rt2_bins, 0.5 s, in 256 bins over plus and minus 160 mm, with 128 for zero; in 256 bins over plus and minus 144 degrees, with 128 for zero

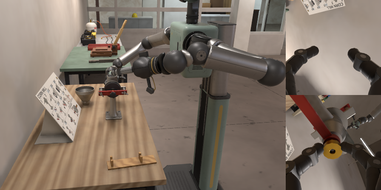R 482 -219 195, -4 100 0, -87 -4 49, 24, tips 0 -23 144, 23 78 145, 0 18 146, -23 78 145. L 450 420 440, 72 -63 -29, 68 72 12, 46, tips 0 32 145, 23 -103 129, 0 -31 146, -23 -103 129. Base. Camera 485 1337 696, -12 -93 -36, -99 13 1

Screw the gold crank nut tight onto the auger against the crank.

0 128 128 132 126 183 127 236 128 128 128 128 128 128 128 128 128 128 128 128 128 128 128 128 128 128 162 128 128 128 128 128 128 128 128 128 128 128 128 128 128 128
